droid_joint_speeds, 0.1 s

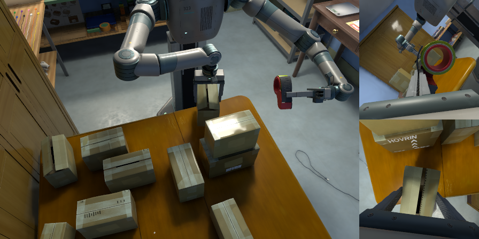R joints 91 24 -96 121 -92 85 -69, 473 -50 176, 0 -1 -100, -25 -97 1, 104. L joints 46 50 -49 61 -27 99 -142, 576 311 201, -22 -98 0, -72 16 -67, 3. Torso joints 708. Base. Camera 1307 -359 1085, -63 12 -77, 24 97 -4

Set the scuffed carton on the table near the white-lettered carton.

[-0.11, -0.50, -0.06, -0.40, -0.12, -0.08, 0.08, 0.21, 0.27, -0.16, -0.10, -0.13, 0.02, -0.01, 0.52, 1.00, 0.009, 0.000, 0.000, 0.00]
